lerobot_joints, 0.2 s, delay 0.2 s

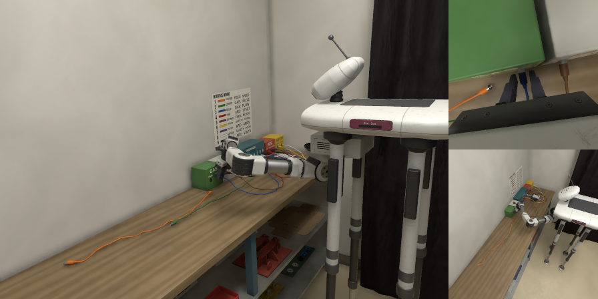R joints -58 100 86 108 99 75 -55, 806 21 62, 42 0 -91, 1 -100 0, 26. Torso joints 558. Base. Camera -293 1315 668, 61 -75 -26, -78 -62 -7
{"j1.pos": -57.5, "j2.pos": 100.4, "j3.pos": 86.1, "j4.pos": 108.4, "j5.pos": 98.9, "j6.pos": 75.1, "j7.pos": -54.6, "grip.pos": 24, "t1.pos": 558.1, "forward.pos": 0.0, "left.pos": 0.0, "turn_left.pos": 0.0}

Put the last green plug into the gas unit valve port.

{"j1.pos": -60.0, "j2.pos": 102.9, "j3.pos": 82.7, "j4.pos": 109.5, "j5.pos": 95.7, "j6.pos": 77.6, "j7.pos": -55.5, "grip.pos": 24, "t1.pos": 558.1, "forward.pos": 0.0, "left.pos": 0.0, "turn_left.pos": 0.0}
